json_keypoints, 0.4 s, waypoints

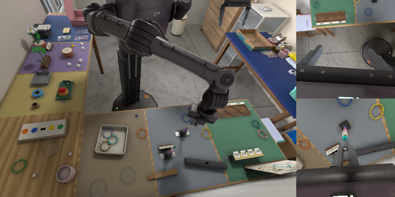R 597 19 205, 0 0 -100, 72 70 0, 12. L 285 422 456, 41 -14 -90, -48 -88 -8, 110. Base. Camera 705 -348 794, -46 33 -82, 48 87 8
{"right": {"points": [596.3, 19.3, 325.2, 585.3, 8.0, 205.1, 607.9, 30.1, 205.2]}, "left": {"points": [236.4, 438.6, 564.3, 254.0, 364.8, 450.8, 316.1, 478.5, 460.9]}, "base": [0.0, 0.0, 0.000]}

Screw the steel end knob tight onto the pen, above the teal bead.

{"right": {"points": [592.2, 23.2, 323.8, 585.3, 15.9, 203.8, 599.9, 30.2, 203.8]}, "left": {"points": [235.9, 438.6, 564.3, 253.6, 364.9, 450.8, 315.7, 478.7, 461.1]}, "base": [0.0, 0.1, 0.000]}
